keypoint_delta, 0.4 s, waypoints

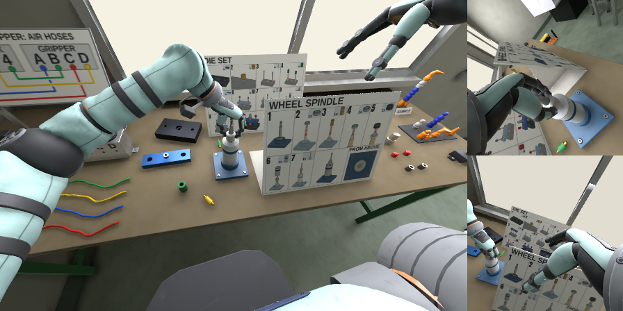R 218 105 298, -47 88 -1, -1 0 100, 81, tips 13 -10 103, 18 89 104, 3 90 105. L 3 324 334, -1 100 0, -100 -1 -7, 21, tips 12 -23 104, 20 -57 105, 6 -56 105. Base. Head -15 44. Camera 491, 3 79 61, 100 -4 0

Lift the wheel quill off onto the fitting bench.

R500500500500501501500500501t500500500i500500500 L499498500529500480477499517t501485495i499507498m499508497 B500500500 E505500
